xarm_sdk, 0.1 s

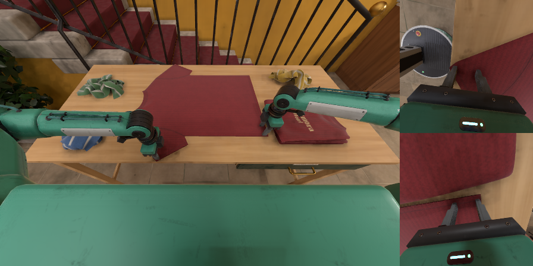R 499 -318 834, 0 0 -100, -100 0 0, 45. L 373 190 834, 0 0 -100, 100 -1 0, 45. Base. Head 0 57. Camera 121 0 1386, 54 0 -84, 0 -100 0
right.set_servo_cartesian([498.7, -318.2, 834.0, -180.0, 0.1, -90.2])
right.set_gripper_position(346)
left.set_servo_cartesian([373.3, 190.0, 834.2, -179.8, -0.2, 89.4])
left.set_gripper_position(348)
base.move(0.0, 0.0, 0.0)
head.move(0.1, 57.4)

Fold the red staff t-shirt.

right.set_servo_cartesian([498.5, -318.3, 826.4, -180.6, 0.1, -90.2])
right.set_gripper_position(348)
left.set_servo_cartesian([374.1, 190.0, 830.9, -179.7, -0.3, 89.4])
head.move(0.1, 57.3)
